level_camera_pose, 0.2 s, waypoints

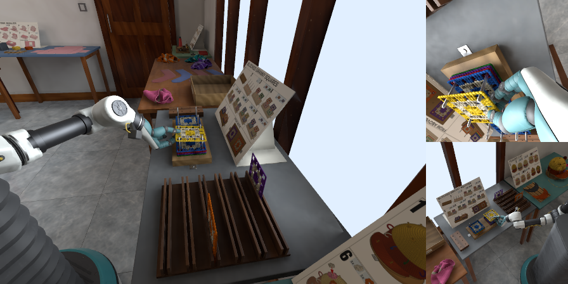R -116 363 587, 79 12 59, -15 99 -1, 1, tips 14 38 124, 24 53 126, 6 55 125, -10 43 56, -22 42 51. Base. Camera 445, 2 56 83, 100 -3 0
R471591397579512559485599499001t500500500i500500500m500500500r500500500l500500500 B500500500

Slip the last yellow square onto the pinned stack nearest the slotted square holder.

R471592397578520559477597498000t503515495i498492497m499493497l501500500 B499500500
